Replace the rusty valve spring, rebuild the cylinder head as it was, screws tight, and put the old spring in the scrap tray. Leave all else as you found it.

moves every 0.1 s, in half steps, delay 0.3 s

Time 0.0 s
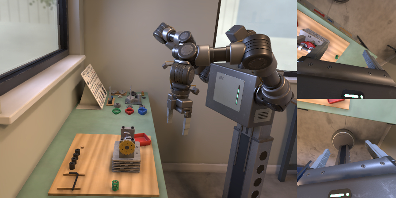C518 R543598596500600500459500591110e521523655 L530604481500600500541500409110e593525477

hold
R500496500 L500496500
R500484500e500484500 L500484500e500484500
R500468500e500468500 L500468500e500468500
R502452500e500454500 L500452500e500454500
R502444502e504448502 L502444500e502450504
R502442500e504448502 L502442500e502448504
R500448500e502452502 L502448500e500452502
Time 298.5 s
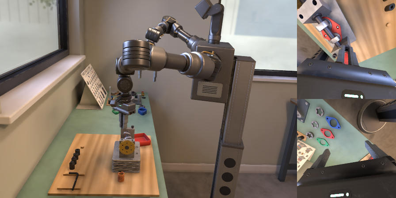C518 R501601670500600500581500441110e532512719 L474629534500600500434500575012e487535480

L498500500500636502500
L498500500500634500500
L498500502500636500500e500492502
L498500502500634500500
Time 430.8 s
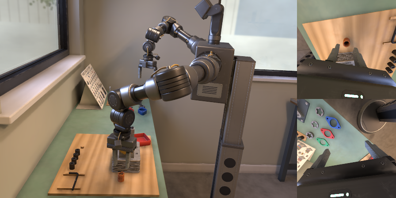C518 R501601670500600500581500441110e532512719 L477650481501600500403501523043e519551449

L500506500
hold
hold
hold
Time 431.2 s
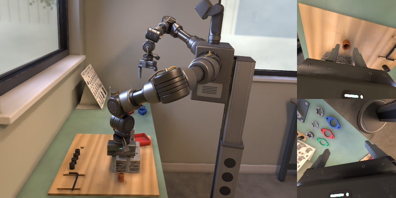C518 R501601670500600500581500441110e532512719 L477655481501600500400501496043e518553450

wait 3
L500508500500498500500
L502516500
L502524498
L500526500
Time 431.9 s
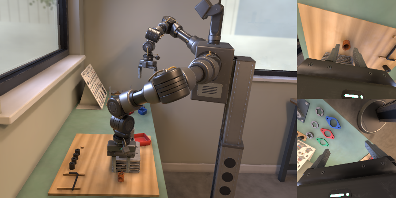C518 R501601670500600500581500441110e532512719 L477655481500600500400501496043e518553450

L500526500
L500520500
L500514500e502514500
hold
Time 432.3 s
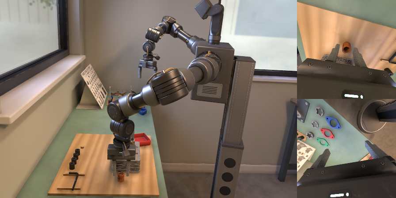C518 R501601670500600500581500441110e532512719 L477660481501600500400501495043e517554451

L502502500
hold
L500500500500500500472
hold
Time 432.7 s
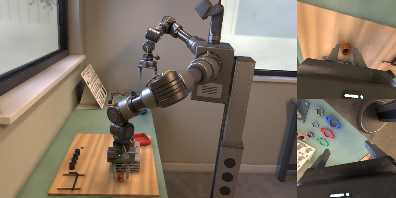C518 R501601670500600500581500441110e532512719 L477662481501600500400501495043e516556451

hold
hold
hold
hold
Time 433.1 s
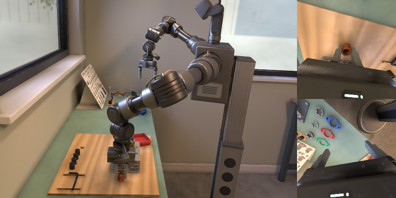C518 R501601670500600500581500441110e532512719 L477662481501600500400501495028e516556451

L500490500
L500476500
L500448500
L502422502
L503392508
L503376516
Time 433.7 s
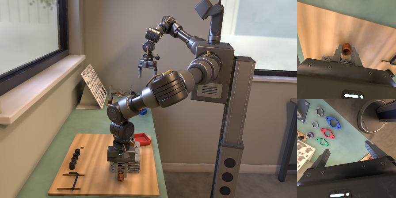C518 R501601670500600500581500441110e532512719 L477661481501600500400501495027e517556451

L505388522498500500500
L504412524
L504430524e496470504
L504432532e487456509
